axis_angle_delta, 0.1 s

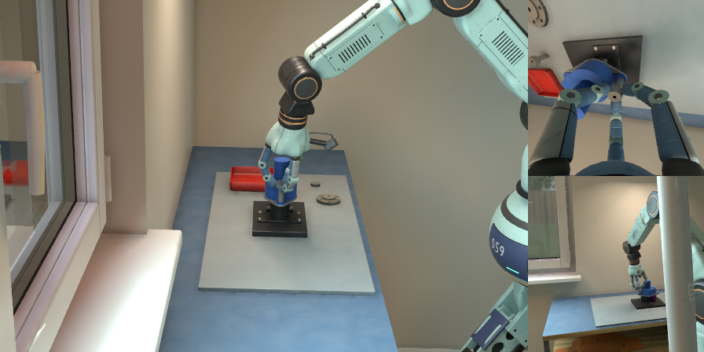R 517 -180 125, 3 -26 -97, 82 56 -13, 19, tips 0 -19 147, 15 10 147, -14 8 147. Base. Camera 1174 1484 781, -33 -88 -34, -94 34 3

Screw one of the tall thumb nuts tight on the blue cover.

position: 0.0 0.0 0.1; rotation: 0.00 0.00 1.00 10.9; gripper: 0.4; thumb: 0.0 0.3 -0.1; index: -0.3 -0.4 -0.2; middle: 0.3 -0.2 -0.2
base: 0.0 0.0 0.0
